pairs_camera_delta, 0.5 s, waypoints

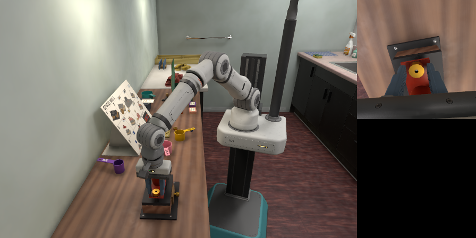R -80 252 819, 2 89 45, -99 -4 14, 34. Base. Camera 704, -2 -89 -45

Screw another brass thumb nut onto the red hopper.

position x=+3 y=-85 z=+9 rotation rx=-0.1 ry=-4.8 rz=-2.4 | base forward=+0 left=+0 turn_left=+0.0
